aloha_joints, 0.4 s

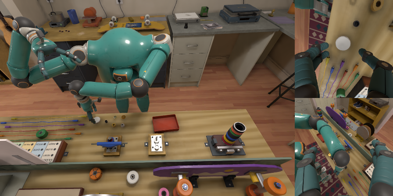R joints 44 74 56 142 -59 97 -64, 277 -239 1216, 61 59 -53, 74 -67 10, 126, tips 0 -75 146, 12 74 147, -12 74 147. L joints 103 -6 -72 79 -102 93 114, 288 -224 867, 0 0 -100, 99 17 0, 72, tips 0 45 146, 12 -44 147, -12 -45 147. Torso joints 444. Base. Camera 808 72 1543, -67 5 -74, 12 99 -4
[1.791, -0.097, -1.254, 1.381, -1.780, 1.623, 1.990, 0.57, 0.000, 0.045, 0.146, 0.012, -0.044, 0.147, -0.012, -0.045, 0.147, 0.772, 1.296, 0.976, 2.483, -1.028, 1.692, -1.126, 1.00, 0.000, -0.075, 0.146, 0.012, 0.074, 0.147, -0.012, 0.074, 0.147, 0.444, 0.000, 0.000, 0.000]

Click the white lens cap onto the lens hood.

[1.745, -0.108, -1.307, 1.365, -1.816, 1.575, 1.982, 0.48, 0.000, 0.039, 0.146, 0.012, -0.038, 0.147, -0.012, -0.038, 0.147, 0.772, 1.296, 0.976, 2.483, -1.028, 1.692, -1.126, 1.00, 0.000, -0.075, 0.146, 0.012, 0.074, 0.147, -0.012, 0.074, 0.147, 0.444, 0.000, 0.000, 0.000]
